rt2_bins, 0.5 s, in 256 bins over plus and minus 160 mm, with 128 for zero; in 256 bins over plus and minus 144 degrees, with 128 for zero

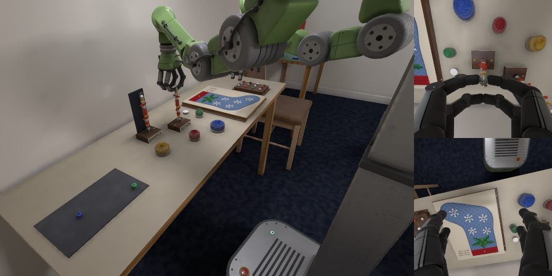R 452 -248 206, 0 0 -100, 0 100 0, 126, tips 18 -74 147, 18 74 147, -18 74 147, -18 -74 147. L 621 36 169, 0 0 -100, -18 98 0, 9, tips 18 12 130, 18 -12 130, -18 -5 130, -18 6 130. Base. Camera -62 567 495, 57 -61 -55, -74 -67 -2

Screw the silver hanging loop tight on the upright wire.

0 128 128 128 128 128 128 0 128 128 128 128 128 128 128 128 128 128 128 128 122 115 128 128 128 75 255 128 128 128 128 128 128 128 128 128 128 128 128 128 128 128
